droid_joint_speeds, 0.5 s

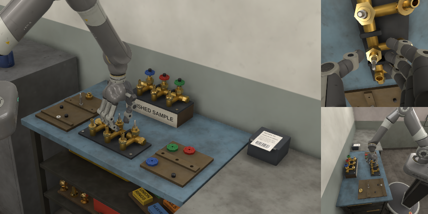R joints 5 38 27 115 -41 40 -172, 523 147 72, 0 -1 -100, -90 -43 0, 43, tips 0 -34 176, 30 31 178, 0 32 178, -30 32 178. Torso joints 809. Base. Camera 324 -1283 917, 22 85 -48, 97 -24 2

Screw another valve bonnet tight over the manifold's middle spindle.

[0.19, 0.10, 0.23, -0.01, -0.29, 0.10, -0.01, 0.72, 0.000, 0.000, 0.000, 0.000, 0.000, 0.000, 0.000, 0.000, 0.000, 0.000, 0.000, 0.000, 0.003, 0.000, 0.000, 0.000]
